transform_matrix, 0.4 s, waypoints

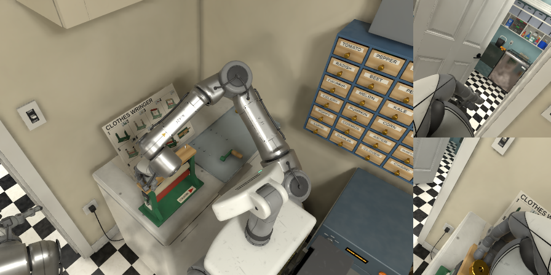R 482 62 247, -1 0 -100, 100 6 -1, 31, tips 15 27 134, 26 74 135, 6 75 135, -11 44 71. L 605 422 376, 62 -65 -44, -69 -72 7, 104, tips 9 10 133, 25 -112 135, 6 -113 135, -11 -113 131. Base. Camera -74 334 1124, 47 -49 -73, -71 -70 1
right matrix: -0.056 0.998 -0.007 0.482 0.998 0.056 -0.001 0.062 0.000 -0.007 -1.000 0.247; gripper: 0.031; thumb: 0.015 0.027 0.134; index: 0.026 0.074 0.135; middle: 0.006 0.075 0.135; ring: -0.011 0.044 0.071
left matrix: 0.361 -0.694 0.624 0.605 -0.260 -0.717 -0.647 0.422 0.896 0.071 -0.439 0.376; gripper: 0.104; thumb: 0.009 0.010 0.133; index: 0.025 -0.112 0.135; middle: 0.006 -0.113 0.135; ring: -0.011 -0.113 0.131
base: 0.000 0.000 0.000

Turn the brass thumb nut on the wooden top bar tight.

right matrix: -0.055 0.998 -0.007 0.481 0.998 0.055 0.001 0.061 0.001 -0.007 -1.000 0.247; gripper: 0.028; thumb: 0.015 0.030 0.134; index: 0.026 0.072 0.135; middle: 0.006 0.072 0.135; ring: -0.011 0.044 0.070
left matrix: 0.360 -0.693 0.624 0.605 -0.261 -0.717 -0.646 0.422 0.895 0.070 -0.440 0.376
